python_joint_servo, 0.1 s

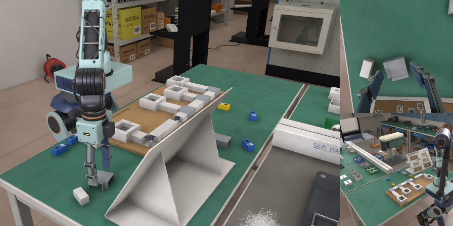R joints 39 45 -11 87 10 48 111, 417 -403 48, 0 1 -100, -27 96 1, 72. Torso joints 333. Base. Camera 975 -935 613, -46 77 -45, 85 53 2
arm.servo_j([0.681, 0.792, -0.185, 1.525, 0.179, 0.846, 1.935])
arm.gripper.move(0.072)
torso.move(0.333)
base.move(0.000, 0.000, 0.000)

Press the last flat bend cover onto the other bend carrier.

arm.servo_j([0.683, 0.799, -0.184, 1.531, 0.183, 0.830, 1.931])
